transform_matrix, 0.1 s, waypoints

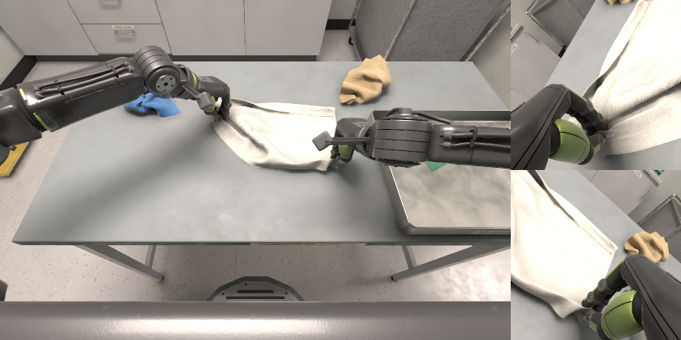R 421 -189 860, 3 0 -100, 100 0 3, 0, tips 16 32 123, 23 44 124, 6 44 124, -10 43 56, -22 42 51. L 555 95 848, 2 -2 -100, -75 66 -3, 0, tips 15 -42 123, 23 -54 125, 6 -52 123, -11 -43 56, -22 -42 51. Base. Head 0 58. Camera 92 0 1326, 53 0 -85, 0 -100 0
right matrix: 0.004 0.999 0.033 0.421 1.000 -0.004 0.003 -0.189 0.003 0.033 -0.999 0.860; gripper: 0.000; thumb: 0.016 0.032 0.123; index: 0.023 0.044 0.124; middle: 0.006 0.044 0.124; ring: -0.010 0.043 0.056; little: -0.022 0.042 0.051
left matrix: -0.657 -0.753 0.022 0.555 -0.754 0.657 -0.022 0.095 0.002 -0.031 -1.000 0.848; gripper: 0.000; thumb: 0.015 -0.042 0.123; index: 0.023 -0.054 0.125; middle: 0.006 -0.052 0.123; ring: -0.011 -0.043 0.056; little: -0.022 -0.042 0.051
base: 0.000 0.000 0.000
head: 0.000 1.012

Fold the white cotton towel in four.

right matrix: 0.002 1.000 0.030 0.421 1.000 -0.002 0.002 -0.189 0.002 0.030 -1.000 0.860; thumb: 0.018 0.057 0.114; index: 0.019 0.034 0.118; middle: 0.004 0.034 0.117; ring: -0.011 0.042 0.056; little: -0.021 0.042 0.051
left matrix: -0.657 -0.754 0.015 0.556 -0.754 0.656 -0.023 0.094 0.007 -0.026 -1.000 0.863; thumb: 0.018 -0.065 0.112; index: 0.021 -0.041 0.119; middle: 0.005 -0.044 0.118; ring: -0.010 -0.043 0.056; little: -0.021 -0.042 0.051
head: -0.010 1.010
